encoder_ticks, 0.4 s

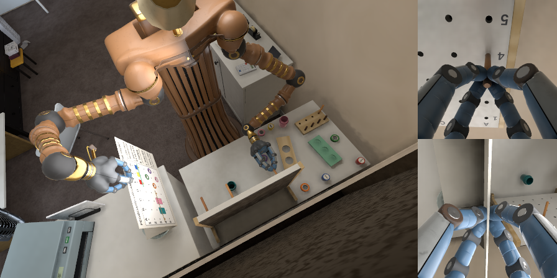R joints 96 104 -60 111 127 -106 -14, 440 -496 1351, 1 21 -98, 75 65 15, 3, tips 0 -11 178, 12 0 178, 0 12 178, -11 0 178. L joints 61 56 -139 120 -61 -80 62, 630 125 928, 100 -8 4, 9 69 -72, 7, tips 0 13 179, 13 -1 179, 0 -14 180, -14 0 179. Torso joints 354. Base. Camera 854 -187 2141, -43 7 -90, 48 86 -17
3137,3230,1367,3308,3489,844,1886,3,0,-11,178,12,0,178,0,12,178,-11,0,178,2737,2682,472,3416,1353,1141,2750,7,0,13,179,13,-1,179,0,-14,180,-14,0,179,354,0,0,2048

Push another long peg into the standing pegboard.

3137,3230,1368,3307,3490,843,1886,0,1,7,167,-6,-11,166,-10,-6,167,9,6,165,2737,2682,471,3415,1353,1142,2750,12,0,16,178,16,-1,179,0,-16,180,-16,0,179,354,0,0,2048
